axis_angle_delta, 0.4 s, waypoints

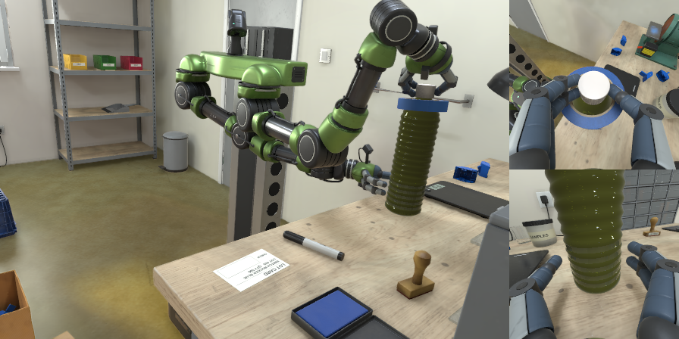R -6 722 214, 18 98 3, 98 -18 0, 96, tips 0 -57 145, 12 56 146, -12 56 146. L 4 753 470, -74 -31 -60, -39 92 0, 36, tips 0 26 145, 12 -26 147, -12 -26 147. Camera 889 1208 550, -60 -73 -32, -78 62 6

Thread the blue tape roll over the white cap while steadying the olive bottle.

right position: 0.0 0.0 0.0; gripper: 6.6; thumb: 0.0 1.6 0.0; index: 0.0 -1.6 0.0; middle: 0.0 -1.6 0.0
left position: 0.0 0.0 0.0; gripper: 2.1; thumb: 0.0 -1.2 -0.4; index: 0.0 0.8 -0.2; middle: 0.0 1.0 -0.2
